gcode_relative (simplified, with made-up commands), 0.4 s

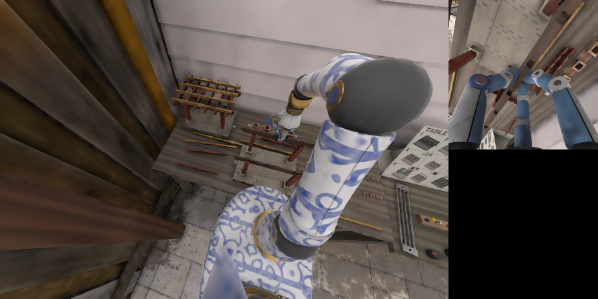R 459 41 245, -7 1 -100, 100 1 -7, 5, tips 0 -15 147, 7 4 146, -7 4 146. Base. Camera 3 170 824, 47 14 -87, 29 -96 0

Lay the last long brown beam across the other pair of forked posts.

G91 G1 X0.2 Y0.9 Z-17.8 A0.3 B-0.9 C0.5 S0.0
M100 (thumb) -1.0 0.6 -0.3
M100 (index) 1.1 -0.2 0.1
